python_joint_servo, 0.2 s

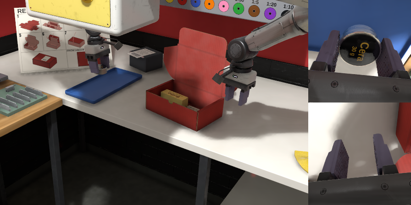R joints 76 51 -124 112 61 -53 83, 383 -270 135, 0 1 -100, 16 99 1, 40. L joints 50 59 -92 100 67 -53 136, 403 329 96, 0 -14 -99, -100 0 0, 56. Torso joints 572. Camera -758 -671 701, 76 48 -45, 54 -84 3
right.servo_j([1.327, 0.889, -2.158, 1.953, 1.057, -0.933, 1.440])
right.gripper.move(0.040)
left.servo_j([0.865, 1.035, -1.602, 1.743, 1.161, -0.923, 2.370])
left.gripper.move(0.056)
torso.move(0.572)

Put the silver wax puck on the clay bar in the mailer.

right.servo_j([1.328, 0.890, -2.158, 1.953, 1.058, -0.933, 1.439])
left.servo_j([0.891, 1.020, -1.583, 1.826, 1.132, -0.998, 2.451])
left.gripper.move(0.053)
